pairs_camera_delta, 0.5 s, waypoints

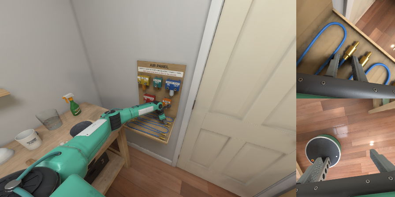R 536 306 193, 0 85 52, 90 23 -37, 110. L 156 211 902, 42 75 51, 8 53 -85, 29. Base. Head 26 32. Camera 669, 0 -85 -52

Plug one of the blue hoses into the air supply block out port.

R: position x=+0 y=+0 z=+0 rotation rx=+0.0 ry=+0.0 rz=+0.0 | L: position x=+0 y=+2 z=+1 rotation rx=+0.0 ry=-0.1 rz=+0.2 grip=-29 | base forward=+0 left=+0 turn_left=+0.0
